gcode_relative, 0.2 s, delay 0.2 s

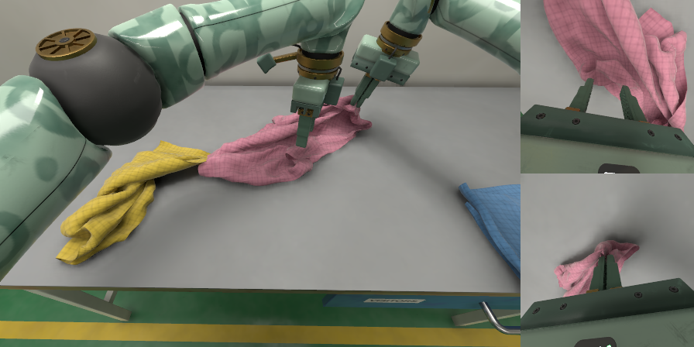R 733 -229 229, 14 16 -98, -34 -92 -20, 2. L 621 -92 219, -1 -1 -100, 92 -38 0, 47. Base. Head 0 48. Camera 270 0 485, 67 0 -74, 0 -100 0

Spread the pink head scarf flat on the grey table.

T1 G91 G1 X0.0 Y0.0 Z0.0 A0.0 B0.0 C0.0 S0.3
T2 G91 G1 X2.0 Y-1.0 Z-12.1 A0.0 B0.2 C4.3 S42.7
